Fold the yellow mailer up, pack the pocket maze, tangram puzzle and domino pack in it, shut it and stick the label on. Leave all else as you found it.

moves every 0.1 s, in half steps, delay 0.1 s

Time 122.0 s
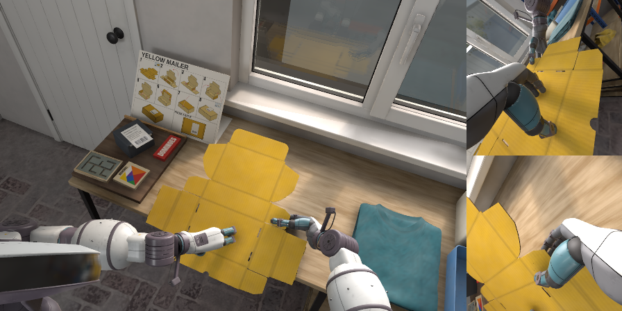C549 R550770411412528539546569555052t521522653i530594654m506594654e583719261 L496781393520589542409533474079t522492653i530393655m506393654e348753379

R437498529503500505500 L501502502498500501500
R457500518 L502502506489500505500
R483502507 L504502509477500509500t500499500
L505502514470500513500
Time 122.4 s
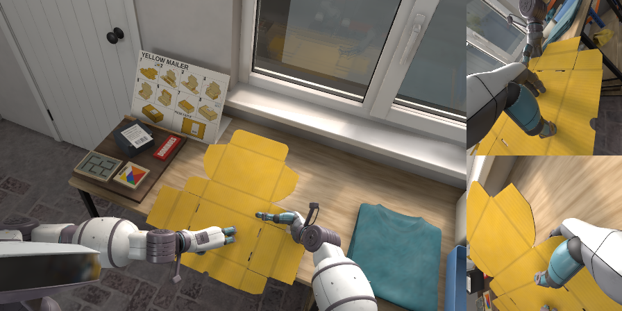C549 R539770416411525539544570556052t521522653i530594654m506594654e581722266 L496781393518591537408529473079t522492653i530393655m506393654e349752380

L505504514469500515500
L505506514469498515500
L504510512469498515500e525472532
L504514512469500515500
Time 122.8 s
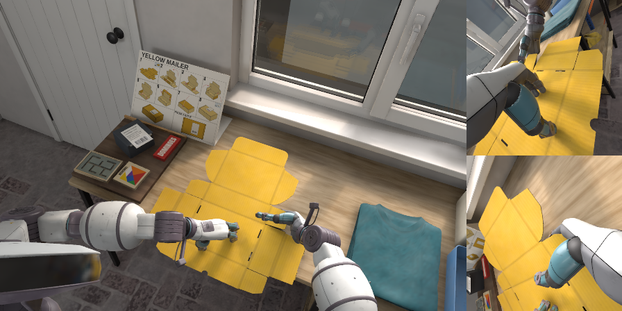C549 R539770416411524540544570556052t521522653i530596654m506594654e581722266 L497781394509598517406514468078t521491653i530393655m506393654e354747387

R500500500502500499500i500497500 L502522513471500515500m500499501
R498498497515498494500m500501500 L501524509479498512500i501499500
R495494493529494489500i500494500 Lm499498503
R492492489537490484500i500492500 L497526502t500501500
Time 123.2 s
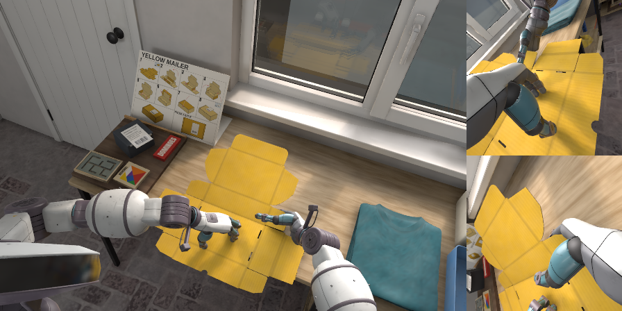C549 R539770415412525540546565561055t521522653i529600655m506594654e581723265 L498780395505600503406505467076t522491653i530395655m506395652e358742391

R489490484539488482500i501491500 Li500497500m499496504
R488490479539488482500i501489499 Li500498500
R488492479539488482500i501488499 Lm500494504
R487492478540488484500i501488499m500499500
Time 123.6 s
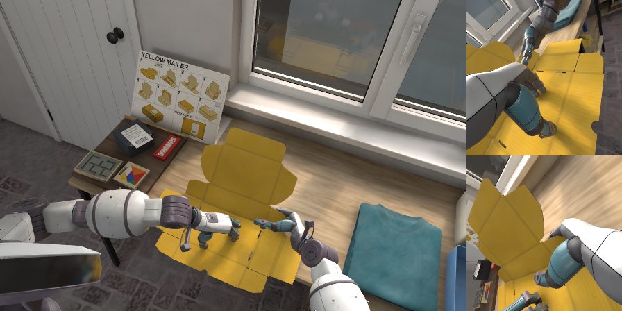C549 R538769412412526540547541578054t521522653i529598655m506595654e579728257 L498780395505600503406506467077t521492653i530392655m506396653e358743391

R486492476540488484500i501489499 Li500501500m500493504
R484496470539488482500i501489499
R483496465538488481500 Lm499493503
R483502458537488479500m500498500 Lm499493502
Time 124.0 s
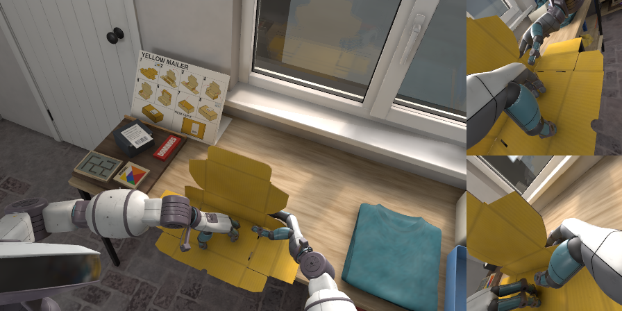C549 R535768407412527540544512589052t521522653i530592655m506596655e572739249 L497781395505600503406505467078t521491653i530393655m506395655e358743391

R483504458533488482500i500495499e447562459 Lm499492502
R488508472522492490500i500497499m500497500e462542473
R494506492511494495500i500499499m500496499e482518495
R503510515504484488500i500500499m500495499e499504533
